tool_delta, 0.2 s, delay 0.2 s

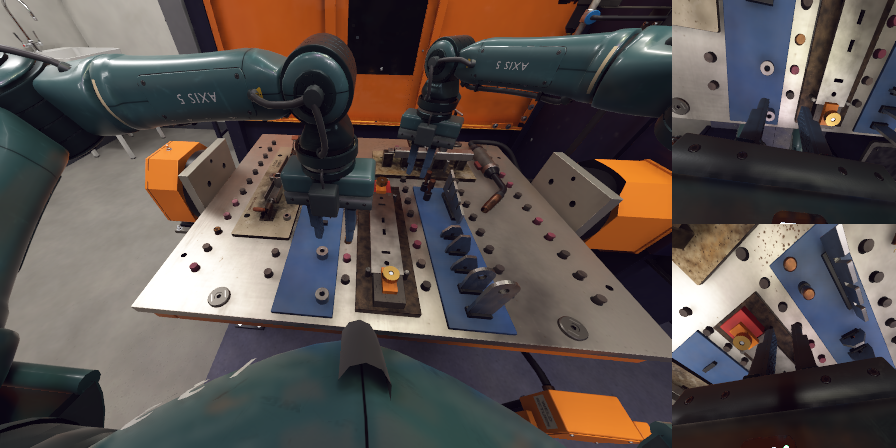R 188 278 456, 0 100 0, 88 0 -48, 20. L -3 260 244, 5 100 5, 98 -4 -17, 38. Base. Head 5 45. Camera 381, 0 71 71, 100 0 0

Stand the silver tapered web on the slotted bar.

R517570500500499469500 L525404478499507472500 B500500500 E499500
